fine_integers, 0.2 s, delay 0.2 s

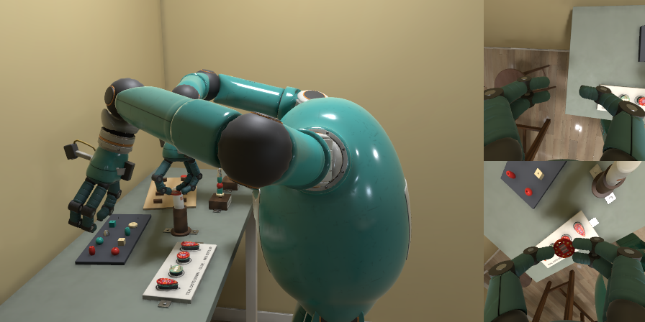R 341 78 171, 12 10 -99, -58 -80 -15, 24, tips 0 -22 130, 12 19 131, -12 19 131. L 388 399 233, 31 14 -94, 2 -99 -15, 40, tips 0 29 129, 12 -28 131, -12 -28 131. Base. Camera -3 1073 577, 17 -94 -30, -99 -17 -1
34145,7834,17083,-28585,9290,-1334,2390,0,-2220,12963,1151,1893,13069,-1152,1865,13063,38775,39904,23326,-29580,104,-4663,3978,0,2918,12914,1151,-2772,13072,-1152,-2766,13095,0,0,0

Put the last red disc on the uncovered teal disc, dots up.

31604,16740,12742,-30054,8047,-237,903,0,-1860,12819,1151,1586,12953,-1152,1565,12949,38780,39900,23320,-29592,108,-4671,3989,0,2911,12916,1152,-2782,13062,-1152,-2776,13086,0,-11,0
